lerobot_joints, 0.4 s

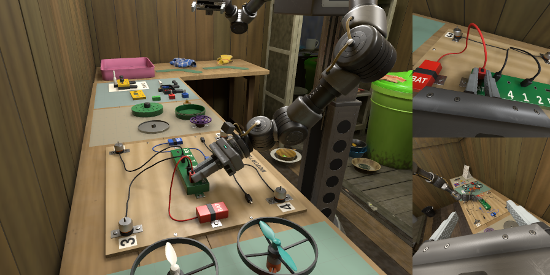R joints 21 48 -5 133 -60 11 -113, 424 -164 441, 25 94 -25, 97 -24 7, 110. L joints 19 49 -74 72 35 -22 -107, 550 484 45, 88 15 -45, 17 -98 0, 15. Torso joints 929. Base. Camera 611 1132 449, -13 -90 -41, -99 14 0
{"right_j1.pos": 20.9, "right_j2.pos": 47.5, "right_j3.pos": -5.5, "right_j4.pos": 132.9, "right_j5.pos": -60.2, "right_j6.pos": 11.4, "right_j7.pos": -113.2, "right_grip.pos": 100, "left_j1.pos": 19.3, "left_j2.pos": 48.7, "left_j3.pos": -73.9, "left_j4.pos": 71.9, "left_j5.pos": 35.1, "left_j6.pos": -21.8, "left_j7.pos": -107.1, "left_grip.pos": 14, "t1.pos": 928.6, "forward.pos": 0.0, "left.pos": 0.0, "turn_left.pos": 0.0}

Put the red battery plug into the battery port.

{"right_j1.pos": 20.7, "right_j2.pos": 47.7, "right_j3.pos": -5.3, "right_j4.pos": 133.1, "right_j5.pos": -60.1, "right_j6.pos": 11.5, "right_j7.pos": -113.2, "right_grip.pos": 100, "left_j1.pos": 19.4, "left_j2.pos": 49.7, "left_j3.pos": -73.8, "left_j4.pos": 73.9, "left_j5.pos": 34.2, "left_j6.pos": -22.9, "left_j7.pos": -107.3, "left_grip.pos": 0, "t1.pos": 928.8, "forward.pos": 0.1, "left.pos": 0.0, "turn_left.pos": 0.0}
